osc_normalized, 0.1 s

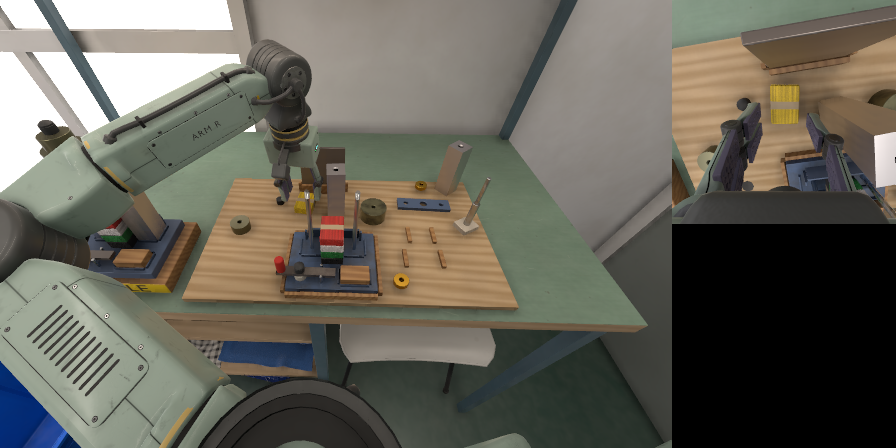R 690 -91 71, 14 -7 -99, -47 -88 0, 54. Base. Head -17 47. Camera 232 -24 454, 65 -20 -73, -30 -95 0

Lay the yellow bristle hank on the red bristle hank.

[0.000, 0.000, 0.000, 0.000, 0.000, 0.000, 0.09, 0.000, 0.000, 0.000, 0.000, 0.000]
